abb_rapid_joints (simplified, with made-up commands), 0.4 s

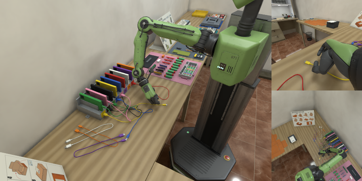R joints -56 110 109 36 88, 303 -266 41, -39 39 -83, 65 75 5, 12, tips 17 28 106, 17 67 107, 6 44 74, -10 40 66. Torso joints 649. Base. Camera 963 225 789, -53 -57 -63, -71 70 -2
MoveAbsJ [-56.3,110.4,108.8,36.3,88.0], v10, fine, tool0;
g_MoveTo 12.4;
Set_thumb [17.3,27.6,106.2];
Set_index [17.3,66.6,107.4];
Set_middle [6.5,43.5,73.9];
Set_ring [-10.1,40.3,65.9];
Set_torso [649.2];
Set_base [0.0,0.0,0.0];

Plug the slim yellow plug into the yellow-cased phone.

MoveAbsJ [-56.0,110.6,108.7,36.9,88.4], v30, fine, tool0;
g_MoveTo 13.1;
Set_thumb [17.2,27.5,106.2];
Set_index [17.2,65.9,107.4];
Set_middle [6.4,43.6,74.0];
Set_ring [-10.0,40.3,66.0];
Set_torso [635.8];
